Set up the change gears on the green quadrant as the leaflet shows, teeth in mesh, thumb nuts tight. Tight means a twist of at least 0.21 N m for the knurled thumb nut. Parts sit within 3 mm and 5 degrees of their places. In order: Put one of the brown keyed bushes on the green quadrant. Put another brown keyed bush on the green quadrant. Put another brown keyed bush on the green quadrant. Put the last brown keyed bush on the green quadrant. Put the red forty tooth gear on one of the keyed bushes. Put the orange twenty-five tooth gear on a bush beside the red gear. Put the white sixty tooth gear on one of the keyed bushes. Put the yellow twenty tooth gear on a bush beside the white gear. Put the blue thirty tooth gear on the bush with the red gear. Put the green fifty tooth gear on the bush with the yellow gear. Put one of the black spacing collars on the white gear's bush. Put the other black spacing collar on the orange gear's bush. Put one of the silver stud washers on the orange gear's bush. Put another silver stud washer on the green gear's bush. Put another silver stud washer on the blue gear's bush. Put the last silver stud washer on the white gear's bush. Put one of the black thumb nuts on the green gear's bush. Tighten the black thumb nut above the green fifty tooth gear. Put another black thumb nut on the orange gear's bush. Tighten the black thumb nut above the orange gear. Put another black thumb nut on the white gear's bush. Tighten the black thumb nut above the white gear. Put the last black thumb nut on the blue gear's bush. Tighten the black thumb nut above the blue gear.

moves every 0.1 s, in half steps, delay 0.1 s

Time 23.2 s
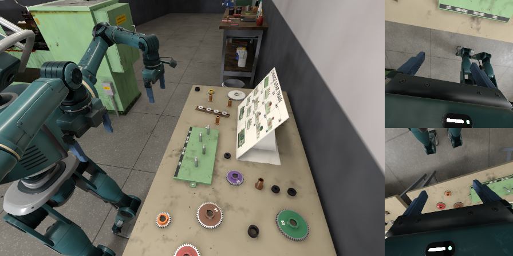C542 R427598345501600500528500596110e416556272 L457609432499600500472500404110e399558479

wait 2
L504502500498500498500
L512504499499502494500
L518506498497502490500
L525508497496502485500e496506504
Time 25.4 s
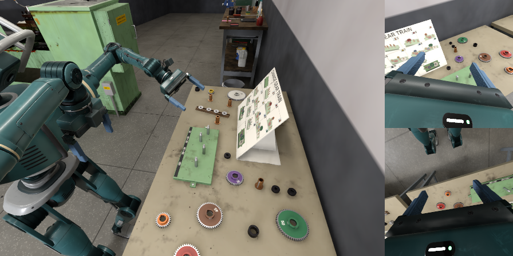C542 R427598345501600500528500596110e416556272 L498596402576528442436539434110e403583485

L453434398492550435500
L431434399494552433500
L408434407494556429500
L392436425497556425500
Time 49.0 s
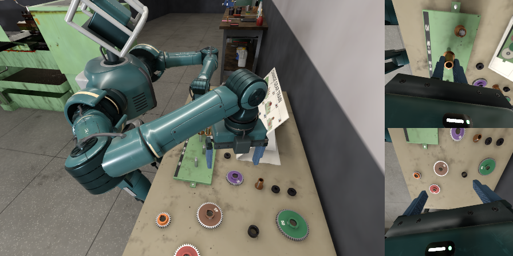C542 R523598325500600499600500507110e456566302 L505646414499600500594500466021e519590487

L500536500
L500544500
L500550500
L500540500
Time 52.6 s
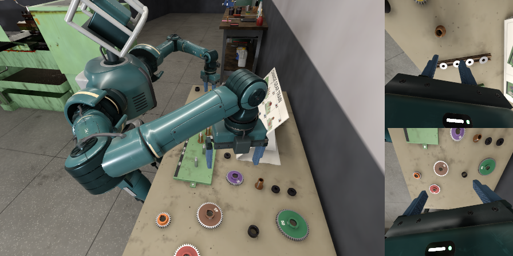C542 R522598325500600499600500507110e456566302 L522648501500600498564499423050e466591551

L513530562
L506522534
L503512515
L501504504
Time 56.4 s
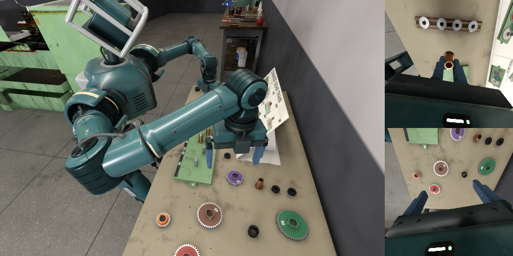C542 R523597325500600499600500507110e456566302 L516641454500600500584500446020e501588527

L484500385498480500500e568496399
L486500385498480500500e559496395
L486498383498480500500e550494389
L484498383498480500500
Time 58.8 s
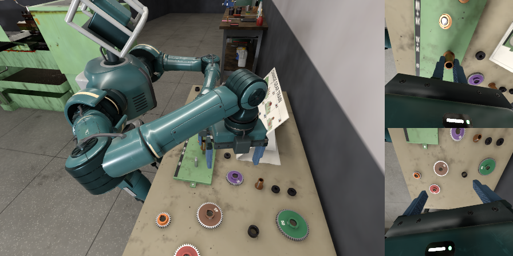C542 R523598325500600499600500507110e456566302 L508653394499600500598501481020e519593468

L500540500
L500526500
L500514500
hold
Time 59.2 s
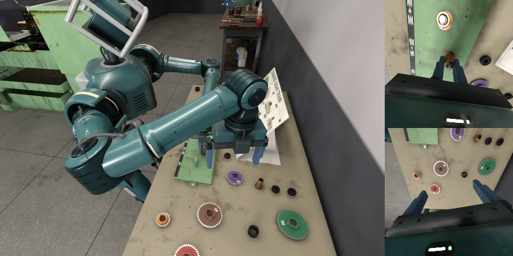C542 R523598325500600499600500507110e456566302 L508659394500600500598500482020e518597467

hold
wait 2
L500502500500500500530
hold
hold
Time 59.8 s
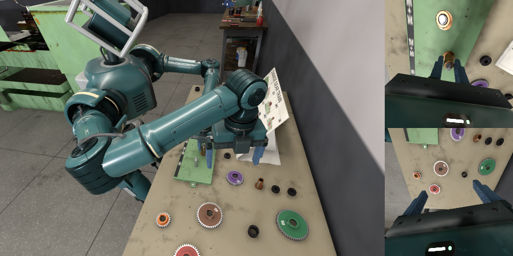C542 R523598325500600499600500507110e456566302 L508660394500600500598500482035e518597467

hold
hold
hold
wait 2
R513516509500488500460 L500480502
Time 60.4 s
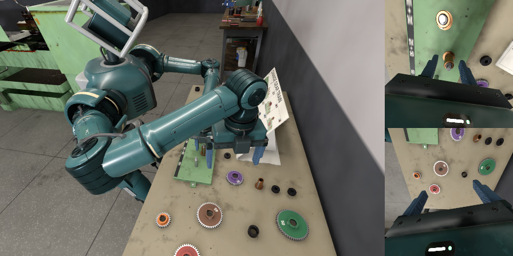C542 R523598325500600499600500507110e456566302 L508660394500600500598500482050e518597467

R527536519502472500460 L502458502
R543560531502454500460 L506440511500496500500
R558578540500438500460 L511436527500490500500
R565588545500432500461 L525452558500480500500
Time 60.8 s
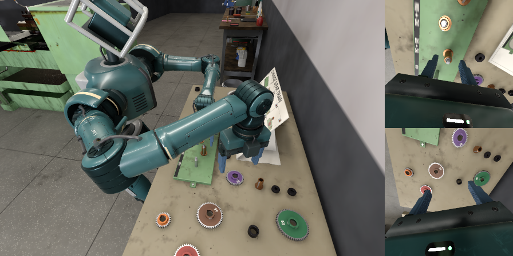C542 R532610332500600500592500539079e464571305 L509648397500600500599500485050e519591471

R566590547500430500500 L540474589500472500500
R566590547500432500500e556530546 L543492602500468502500
R564590547502436498500 L545498604500466500500
R563590545502448498500 L545500604500466500500
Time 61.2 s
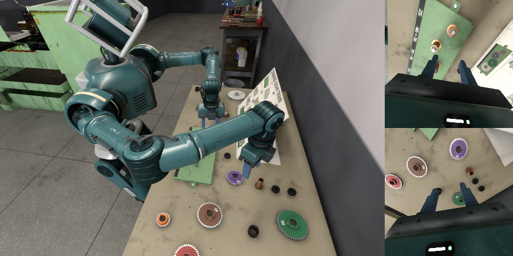C542 R546629342499600500561500579049e477578315 L518644418500600499600500509050e518589493

R561594542500460498500 L545500604500466500500
R556590539498476498500 L545502604500466500500e466496589
R547580531498490498500 L543502602502468500500e461494586
R532558523500496498500 L543500602502468500500e459500578
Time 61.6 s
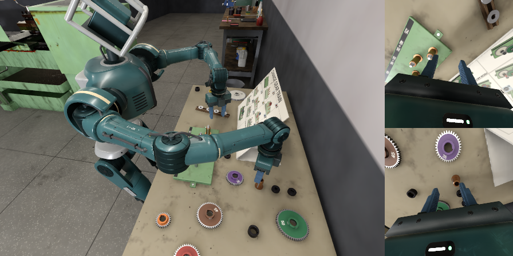C542 R558649350499600500543500590049e487588329 L528645441500600499594500534050e510589514

R520536512 L545500604500466500500e453500574
R511512504 L545498604500466500500
L543500604500466500500
L543500602502466500500
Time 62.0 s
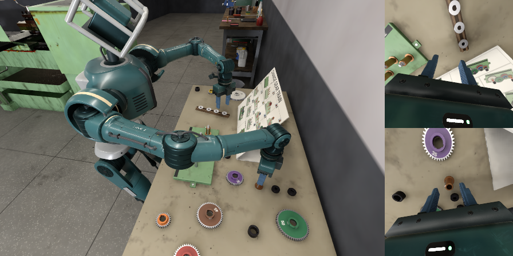C542 R561654352500600500543500590049e489592333 L538644464500600498582501557050e500589529

L543500602502468500500
L541500595500470500500
L535500582500474500500
L524500556500482498500
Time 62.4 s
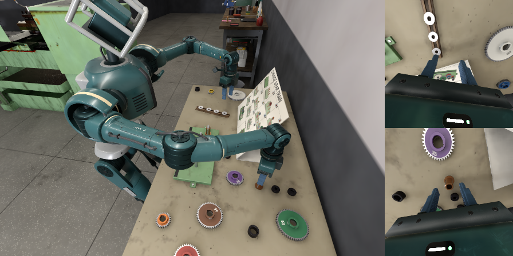C542 R561654352500600500543500590049e489592333 L547645484500600498567502574050e492590536

L514500533502488498500
L507500516
hold
L500500500500500500500
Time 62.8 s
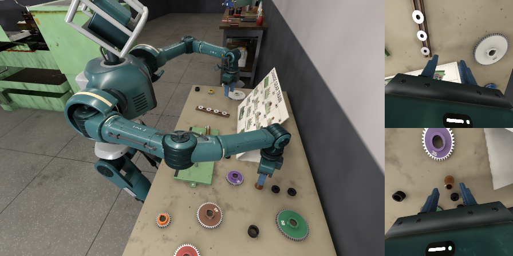C542 R561654352500600500543500590049e489591333 L549645489501600499563501578050e491590537

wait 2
R500488500500512500500
R498476500500528500500
R498478498500548500500
R499488496500566500500
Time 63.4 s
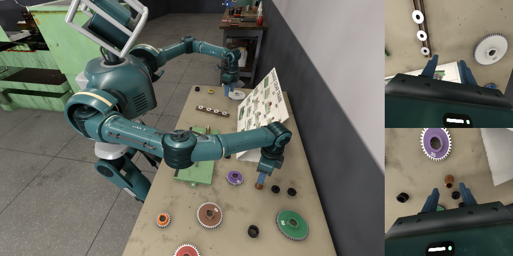C542 R561650352500600500556500583049e489590332 L549645489501600499563501578050e491590537

R499496496500574500500
R499500496500576500500
R499500496500578500500
R499500496500578500500
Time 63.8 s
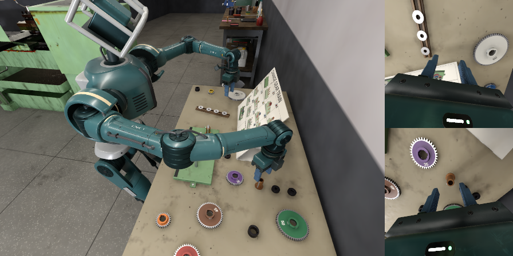C542 R561650351500600500592500540049e488589331 L549645489501600499563501578050e491590537

R499500496500578500500
R499500496500578500500
R499500496500578500500
R498500498500578500500
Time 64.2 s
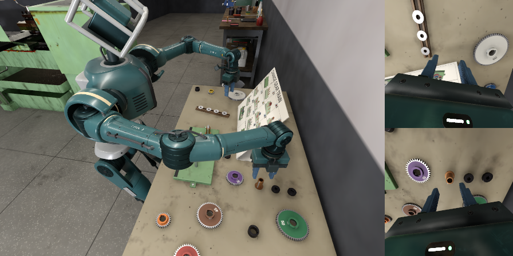C542 R560649350500600501598500482049e488589331 L549645489501600499563501578050e491590537

R498500498500578500500
R499500496500578500500
R501500496500578500500
R500500498500578500500
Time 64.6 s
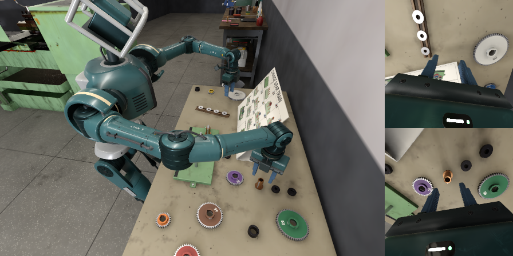C542 R560649349500600501571500430049e488589330 L549645489501600499563501578050e491590537

R500500500500578500500e498490500
R500500500500578500500
R500500500500576500500
R500500500498576500500
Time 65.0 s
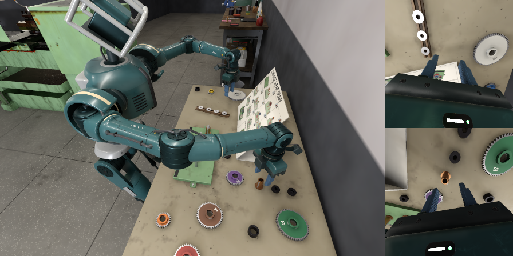C542 R560650349500600501519501402049e488587330 L549644489501600499563501578050e491590537

R502500500498578500500
R502500502500578500500
R502500502500578500500
R502500502500578500500
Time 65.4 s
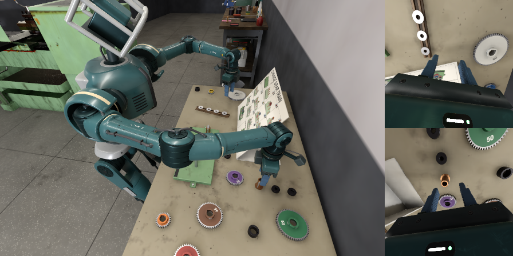C542 R560650349501600500461501408049e488587331 L549645489501600499563501578050e491590537

R501500504500578500500
R501500504500578500500
R502500502500578500500
R502500502500578500500
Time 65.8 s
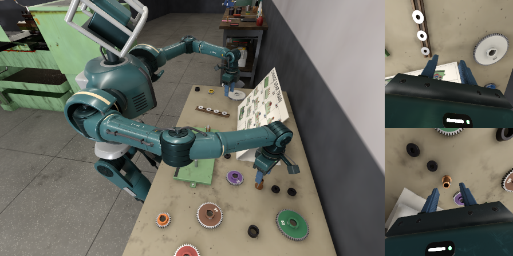C542 R561650350501600500416501446049e488587331 L549645489501600499563501578050e491590537

R501500504500578500500
R501500504500576500500
R501504504500572500500
R501508504500564500500
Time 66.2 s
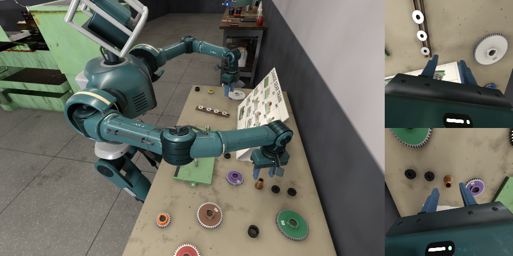C542 R561650351501600500400501501049e489587332 L549645489501600499563501578050e491590537

R503514505500544500500
R503516505500524500500
R501510504
hold
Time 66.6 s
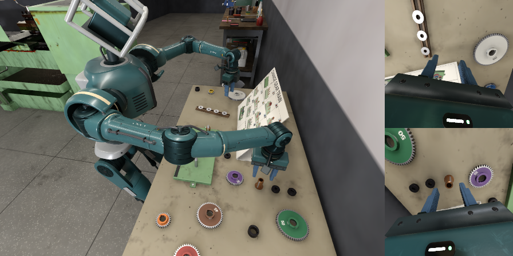C542 R562652352500600500405500530049e489588334 L549645489501600499563501578050e491590537

hold
hold
hold
R500522500500502500500
R500544500
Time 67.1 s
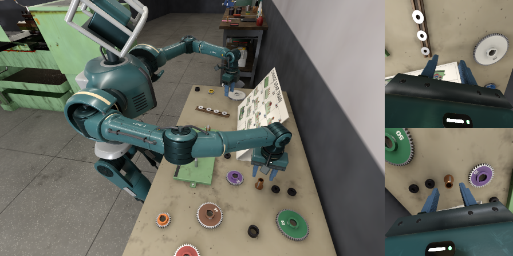C542 R562654352501600500405501530049e489589334 L549644489501600499563501578050e491590537

R500546500
R500534500
R500520500
hold
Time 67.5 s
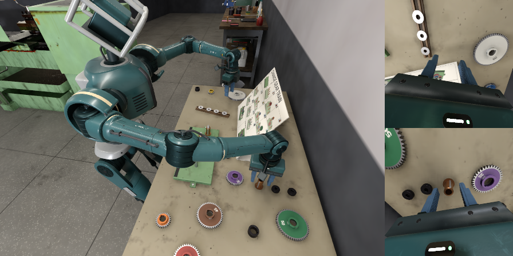C542 R562662352500600500405500530049e490593335 L549645489501600499563501578050e491590537

hold
R500500500502500500460
R500500500502500500460
R500500500500500500460
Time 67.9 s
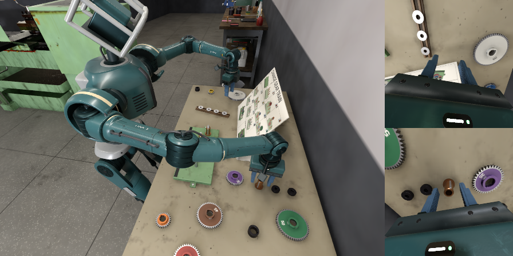C542 R562662352500600501405500530041e490593335 L549645489501600499563501578050e491590537

R500500500500500500460
hold
hold
hold
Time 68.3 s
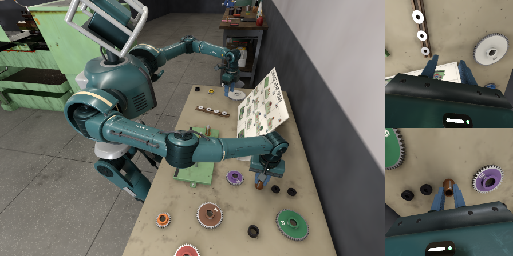C542 R562662352500600501405500530020e490593335 L549645489501600499563501578050e491590537

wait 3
R500478500
R498454500
R491422504500498500500e491448484
R476406510500494500500
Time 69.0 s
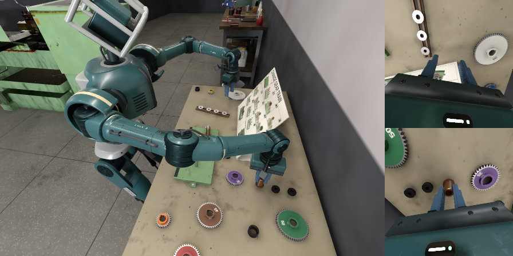C542 R561655352500600501405500530020e489587333 L549645489501600499563501578050e491590537

R447418520500484500500
R419446531500476500500
R399474537500472500500
R392492540500470502500
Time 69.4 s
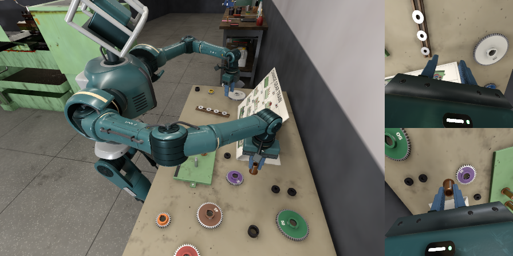C542 R548640357502600500401502517020e480576320 L549645489501600499563501578050e491590537

R390500542502468502500
R388502541502468502500
R388502541500468502500
R390500542500468502500e474488479
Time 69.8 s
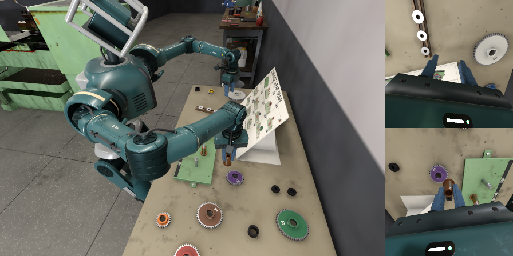C542 R523640366501600500400501493020e472574311 L549645489501600499563501578050e491590537

R399500539500470502500e480486486
R410502535500474502500
R436502524502482502500
R462500515502490502500
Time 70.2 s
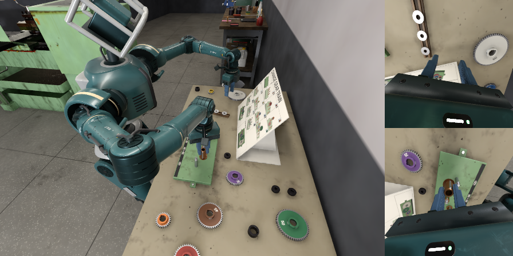C542 R502640374501600499404501472020e468572309 L549644489501600499563501578050e491590537

R482500507500494500500
R495500503500498500500
hold
hold
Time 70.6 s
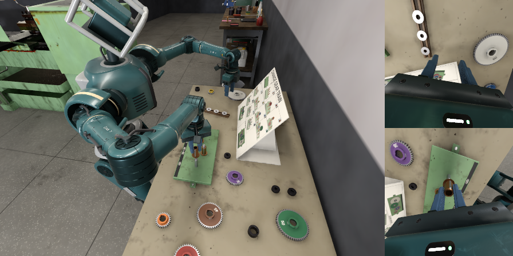C542 R499640376501600500405501469020e468572309 L549645489501600499563501578050e491590537

hold
R500514500500498500500
R502526500500496500500
R500526500
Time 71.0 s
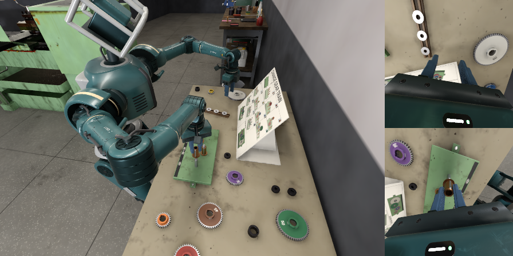C542 R499642376500600500405500468020e469574309 L549645489501600499563501578050e491590537

R500524500
R500528500
R500534500
R500544500
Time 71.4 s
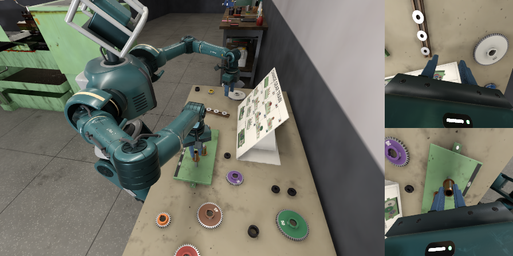C542 R500649376501600500405500468020e470577309 L549645489501600499563501578050e491590537

R500550500
R500540500
R500526500
R500512500e502500500
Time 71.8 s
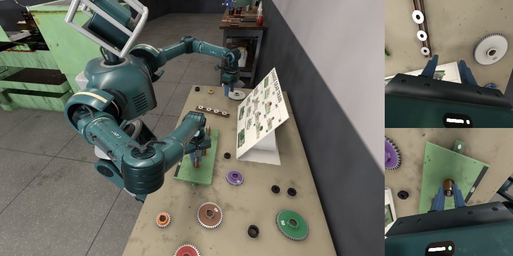C542 R500658376501600500405500468020e472582310 L549645489501600499563501578050e491590537

Re502494502
hold
hold
hold
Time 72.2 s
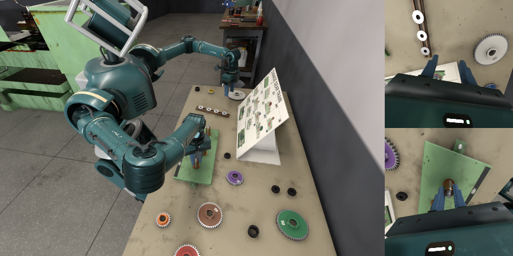C542 R500658375501600500405501468020e472581310 L549645489501600499563501578050e491590537

R500504500500500500530
hold
hold
hold
hold
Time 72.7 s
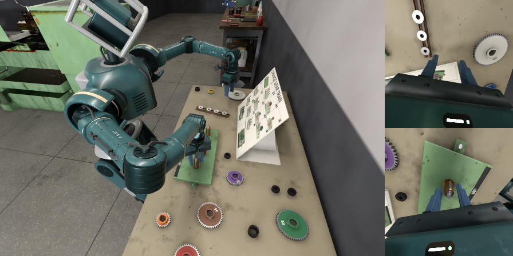C542 R500659376501600500405501468044e472581310 L549645489501600499563501578050e491590537

hold
hold
hold
R500478500
R500458498500498500500
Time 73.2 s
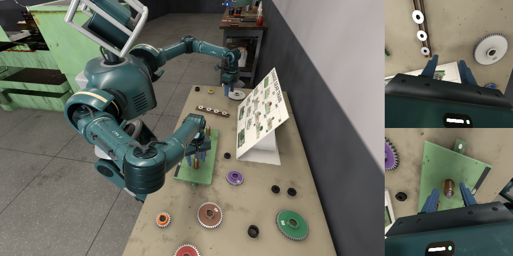C542 R500657375501600500405501468050e472580310 L549645489501600499563501578050e491590537

R498446487500490500500
R496444471500478500500
R494460438500456500500
R491482409500434502500
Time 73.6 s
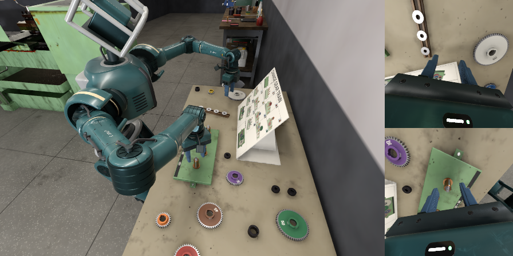C542 R499646368501600500413501451050e463576304 L549645489501600499563501578050e491590537

R490494396500424502500
R490500396500422500500
R490500394500422500500e412518461
R488500394500422500500e414516469
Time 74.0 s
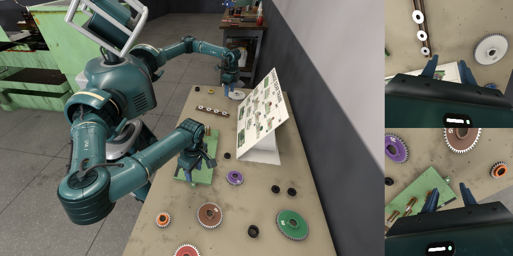C542 R496645345500600501454501411050e444580293 L549645489501600499563501578050e491590537

R488500394498422500500e419516476
R490500394498422500500
R490502394500420500500
R490502394500422500500
